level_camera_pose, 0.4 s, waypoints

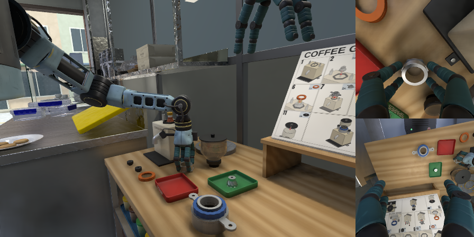R 175 -65 399, 0 100 0, -36 0 93, 112, tips 19 -66 131, 19 66 131, -19 66 131, -19 -66 131. L 11 301 695, 0 100 0, 25 0 97, 47, tips 19 32 131, 19 -32 131, -19 -32 131, -19 32 131. Base. Camera 324, -1 18 98, 100 6 0
R544484350500600500464500593112t500500500i500500500m500500500r500500500 L503575424500600500525500597047t500500500i500500500m500500500r500500500 B500500500

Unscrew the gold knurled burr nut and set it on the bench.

L500559424499600501563500578049t500501500i500499500m500499500r500501500
